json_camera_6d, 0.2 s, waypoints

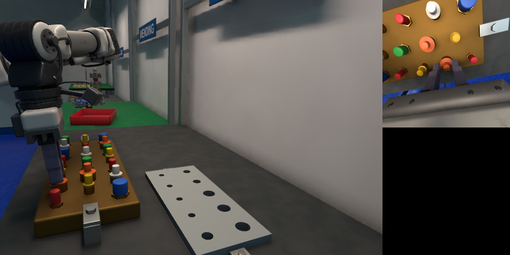R -244 81 452, 6 96 26, 40 21 -89, 26. Base. Camera 256, 3 -97 -23
{"arm": {"position": [-0.244, 0.081, 0.452], "rotation": [0.915, -0.155, 0.372, 0.399, 0.214, -0.892], "gripper": 0.026}, "base": [0.000, 0.000, 0.000]}

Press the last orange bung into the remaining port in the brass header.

{"arm": {"position": [-0.243, 0.061, 0.447], "rotation": [0.912, -0.160, 0.379, 0.406, 0.210, -0.889], "gripper": 0.066}, "base": [0.000, 0.000, 0.000]}
